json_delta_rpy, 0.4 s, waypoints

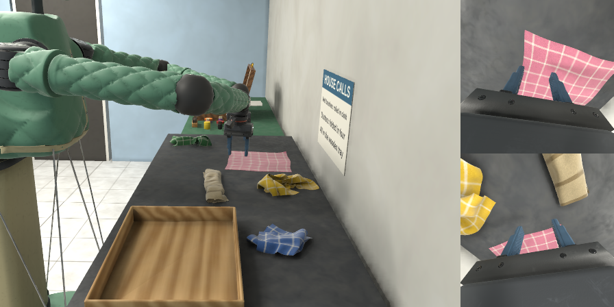R 753 140 948, 0 0 -100, -98 20 0, 57. L 757 421 938, -1 0 -100, 100 1 -1, 52. Base. Camera 720 -1458 1431, 0 96 -29, 100 1 2

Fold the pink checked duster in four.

{"right": {"position": {"x": -10.3, "y": 59.9, "z": -20.0}, "rotation": {"roll": 0.2, "pitch": -0.2, "yaw": 6.1}, "grip": 0.49}, "left": {"position": {"x": -5.1, "y": 15.0, "z": -15.0}, "rotation": {"roll": -0.1, "pitch": -0.2, "yaw": 0.0}, "grip": 0.52}, "base": {"forward": 0.0, "left": 0.1, "turn_left": 0.0}}
